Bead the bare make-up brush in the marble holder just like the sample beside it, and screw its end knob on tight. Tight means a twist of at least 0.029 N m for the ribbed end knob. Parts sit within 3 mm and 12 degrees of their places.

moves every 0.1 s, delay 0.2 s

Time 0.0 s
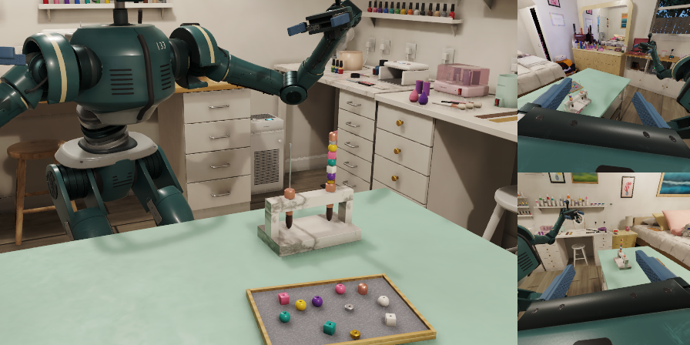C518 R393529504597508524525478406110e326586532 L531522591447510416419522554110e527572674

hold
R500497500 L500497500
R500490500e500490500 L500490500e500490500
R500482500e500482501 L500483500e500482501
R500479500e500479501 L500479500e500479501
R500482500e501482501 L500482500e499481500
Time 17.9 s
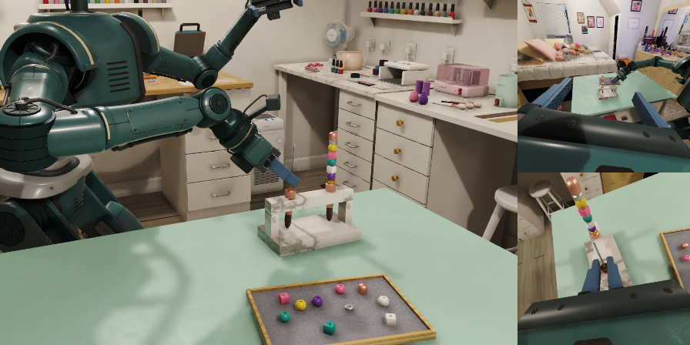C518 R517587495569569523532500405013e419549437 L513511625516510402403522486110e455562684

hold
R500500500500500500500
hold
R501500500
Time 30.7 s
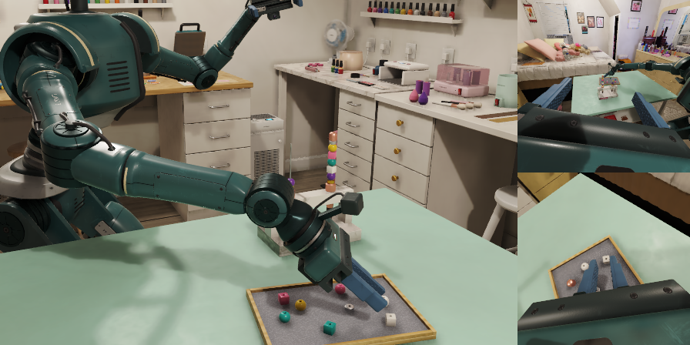C518 R546608424573568493491500400023e433557444 L513512625516510402403522486110e455562685

R505511499
R501506500500501500500
hold
R500500500
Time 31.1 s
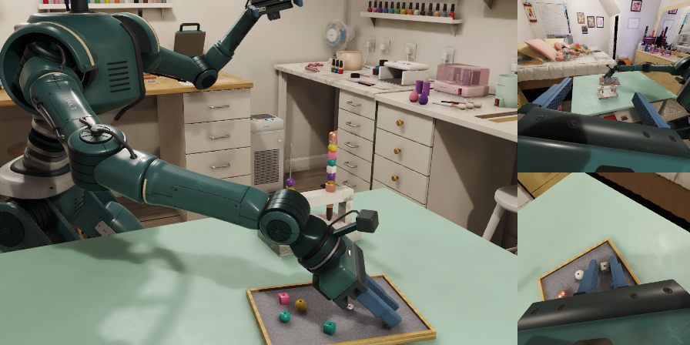C518 R550613423573568493490500400023e441560449 L513512625516510402403522486110e455562685

hold
R500500500500500500487
hold
hold
hold
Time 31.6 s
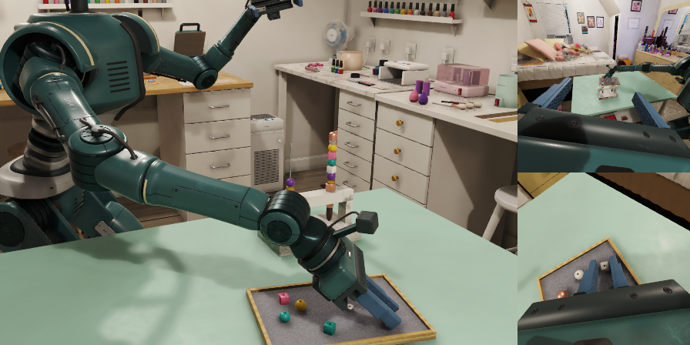C518 R550614423573568493490500401020e441560450 L513512625516510402403522486110e455562685

R500499500
R500494500
R500486501
R496475505500499500500
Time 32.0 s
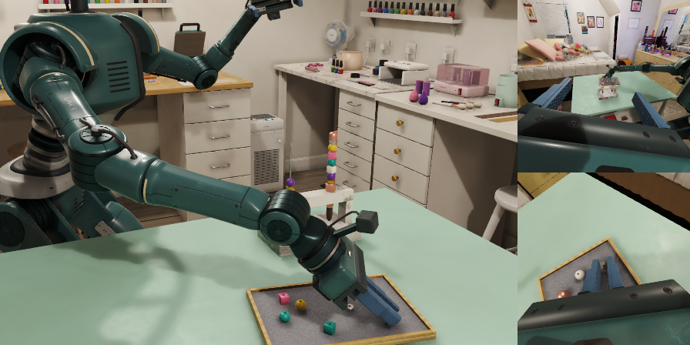C518 R550613423573568493490500401014e441560450 L513512625516510402403522486110e455562685

R492466512500498500500
R487465523500496500500
R483469532500494500500
R480471537500493500500
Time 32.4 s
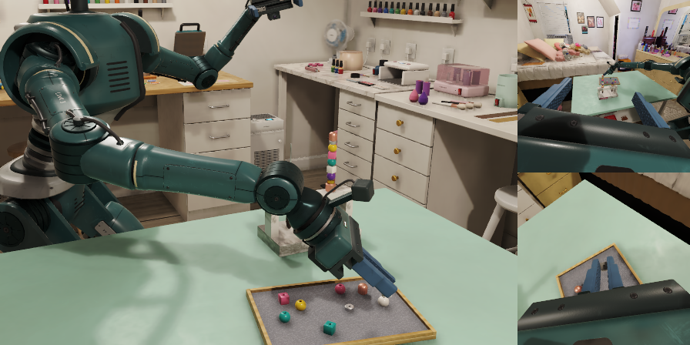C518 R548601427574568494492500400014e436556445 L513512625516510402403522486110e455562684

R478471540500493501500
R477471541500492500500
R477473541500492500500
R477475543500492500500
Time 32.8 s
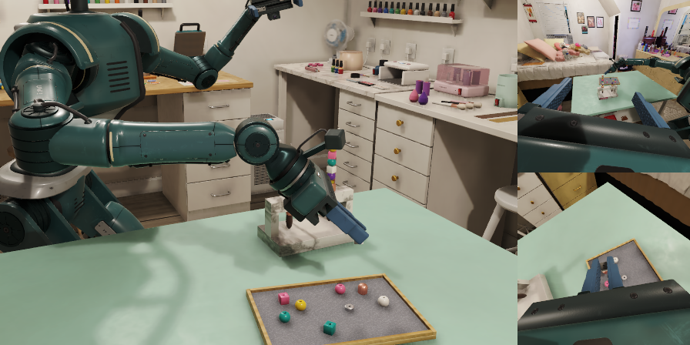C518 R539588443574568501502500400014e425550439 L513512625516510402403522486110e455562684

R477476544500492500500
R476478545500492500500e489488496
R476479545501492501500
R476479546501491501500
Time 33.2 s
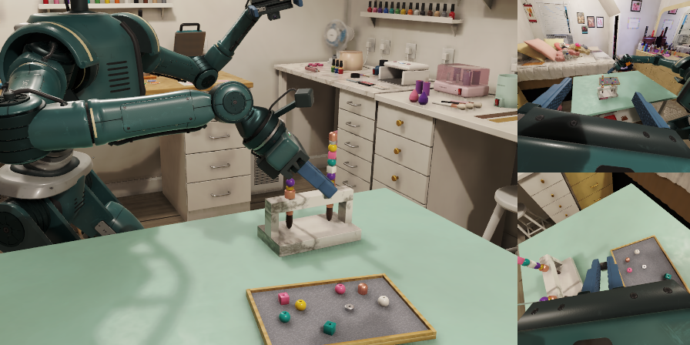C518 R529577462573567510513499401014e417546436 L513512625516510402403522486110e455562684

R476480544500491500500
R477481542500492500500
R480483537500493500500
R486488528500495500500
